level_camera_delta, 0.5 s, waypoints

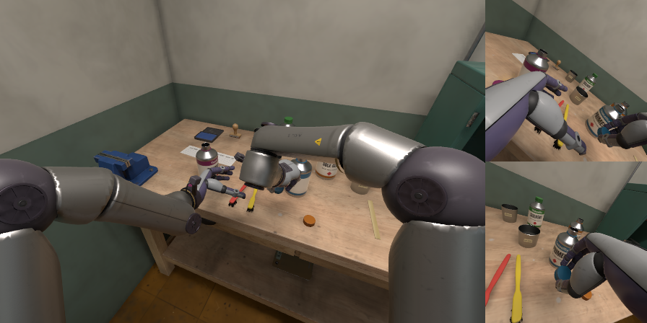R 113 463 511, -1 95 31, 77 -19 61, 30, tips 17 28 137, 24 73 138, 5 75 138, -13 68 134. L -24 453 514, 89 35 29, 32 -1 -95, 106, tips 17 12 136, 28 -115 137, 5 -116 138, -18 -116 134. Camera 580, 0 59 81, 100 0 0

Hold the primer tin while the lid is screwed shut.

R523467507525437509486t502519495i499488496m500493498r500500500 L590501550501508500500m500500500
